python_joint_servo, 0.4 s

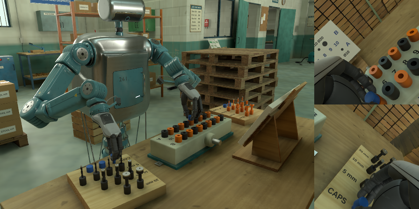R joints 17 47 -4 122 29 -87 40, 479 -375 862, 0 0 -100, 96 -29 0, 13, tips 15 33 124, 24 60 125, 6 61 125. L joints 65 7 -60 100 20 -96 60, 538 -21 912, 5 -4 -100, -99 10 -5, 13, tips 15 -32 124, 24 -61 126, 5 -59 124. Torso joints 257. Base. Camera 1075 -812 1238, -65 71 -28, 74 67 -2
right.servo_j([0.301, 0.829, -0.068, 2.129, 0.512, -1.525, 0.696])
right.gripper.move(0.013)
right.move_thumb(0.015, 0.033, 0.124)
right.move_index(0.024, 0.060, 0.125)
right.move_middle(0.006, 0.061, 0.125)
left.servo_j([1.138, 0.130, -1.055, 1.742, 0.349, -1.681, 1.045])
left.gripper.move(0.013)
left.move_thumb(0.015, -0.032, 0.124)
left.move_index(0.024, -0.061, 0.126)
left.move_middle(0.005, -0.059, 0.124)
torso.move(0.257)
base.move(0.000, 0.000, 0.000)

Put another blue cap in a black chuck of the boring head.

right.servo_j([0.475, 0.787, -0.165, 2.152, 0.519, -1.660, 0.710])
right.gripper.move(0.000)
right.move_thumb(0.017, 0.050, 0.118)
right.move_index(0.022, 0.052, 0.122)
right.move_middle(0.006, 0.052, 0.121)
left.servo_j([1.186, 0.191, -1.041, 1.812, 0.425, -1.721, 1.055])
left.gripper.move(0.022)
left.move_thumb(0.015, -0.027, 0.124)
left.move_index(0.024, -0.067, 0.126)
left.move_middle(0.005, -0.065, 0.124)
